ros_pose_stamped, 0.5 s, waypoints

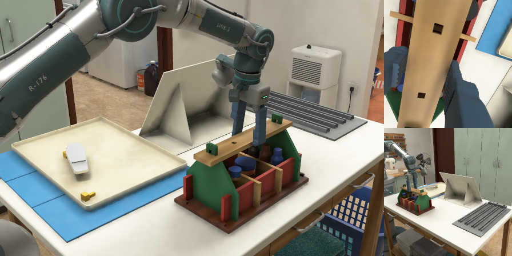R 747 -18 1029, -1 11 -99, 1 99 11, 55. Base. Camera -81 -671 1513, 65 64 -41, 70 -71 -1
pose: {position: {x: 0.7466, y: -0.0179, z: 1.0286}, orientation: {x: -0.005, y: -0.998, z: -0.055, w: 0.006}}
gripper: {position: 0.0551}
base: {forward: 0.0000, left: 0.0000, turn_left: 0.000}

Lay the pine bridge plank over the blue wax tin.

pose: {position: {x: 0.7461, y: -0.0168, z: 1.0299}, orientation: {x: -0.005, y: -0.998, z: -0.055, w: 0.007}}
gripper: {position: 0.0703}
